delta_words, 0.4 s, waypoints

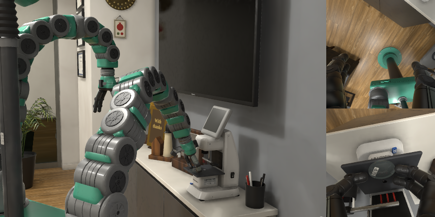R 153 469 1587, 35 92 17, -26 -8 96, 47, tips 0 -32 130, 12 34 134, -12 30 131. L -233 193 1516, 0 100 0, 74 0 -67, 126, tips 0 75 145, 12 -74 147, -12 -74 147. Camera 595, 0 12 99, 100 -1 0

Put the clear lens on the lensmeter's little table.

R up 2 tipaway 0 open 11t500496505i500507507m500507505 L right 0
